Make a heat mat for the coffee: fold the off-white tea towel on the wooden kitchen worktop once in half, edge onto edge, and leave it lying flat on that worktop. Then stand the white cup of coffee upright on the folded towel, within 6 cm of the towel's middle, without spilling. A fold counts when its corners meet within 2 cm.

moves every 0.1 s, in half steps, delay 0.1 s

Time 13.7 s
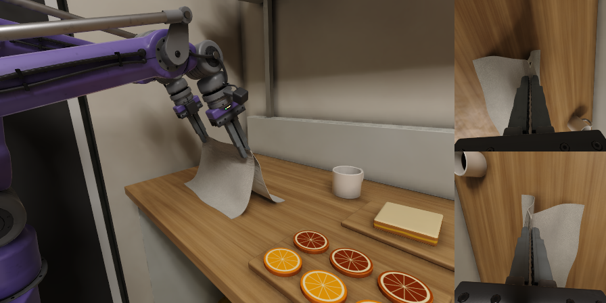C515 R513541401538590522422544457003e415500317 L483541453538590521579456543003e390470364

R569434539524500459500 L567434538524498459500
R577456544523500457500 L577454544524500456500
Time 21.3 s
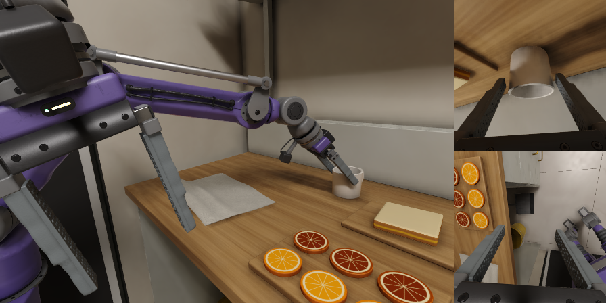C515 R481536297523597512416526453080e364469271 L578567407563577511482500598080e439497375

L518524503
L514516503
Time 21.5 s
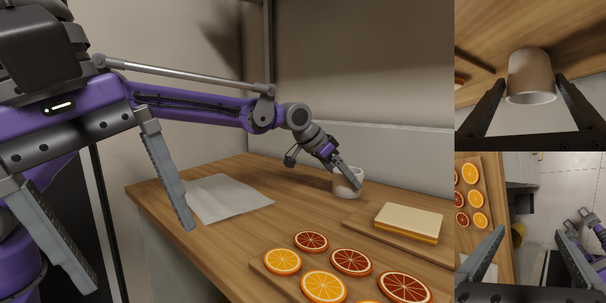C515 R481536297523597512416526453080e364469271 L581570407563577511482500598080e442501375

L509510504
L506506501
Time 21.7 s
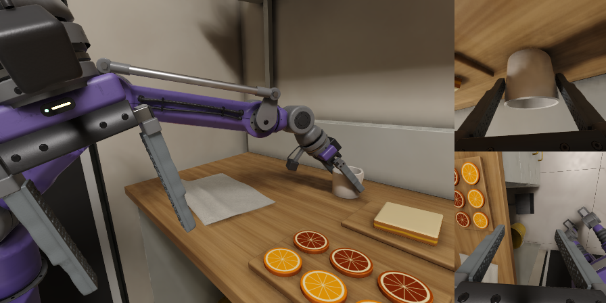C515 R481536297523597512416526453080e364469271 L582572407563577511482500598080e443503376

hold
hold
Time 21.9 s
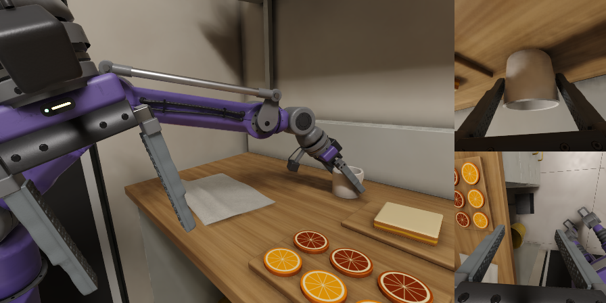C515 R481536297523597512416526453080e364469271 L583572407563577511482500598080e444504376

L500498500500500500460
L498500501500500500460
L498500501500500500460
